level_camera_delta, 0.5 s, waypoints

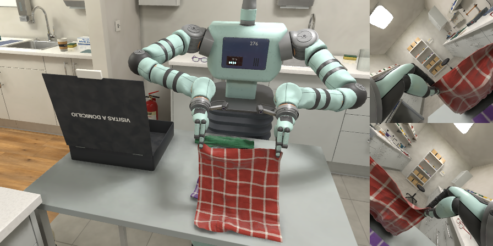R 51 408 711, -2 88 -47, -19 -47 -86, 0, tips 12 35 105, 14 47 106, 6 37 54. L 262 408 666, -17 88 -44, 18 47 86, 0, tips 13 -33 105, 14 -45 106, 6 -37 54. Base. Camera 598, 0 43 90, 100 -1 0

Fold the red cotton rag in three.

R498501490500500500501t502510497i502488496m500500500 L498500490t500491497i501510496m500500501 B500500500
